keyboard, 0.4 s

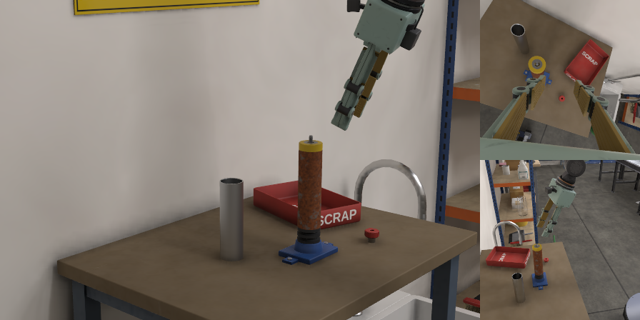R 219 282 1567, -29 90 32, 46 -16 87, 68. Camera 577, 0 24 97, 100 0 0

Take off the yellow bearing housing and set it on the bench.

> a51 f5 s31 k1 e11 j11
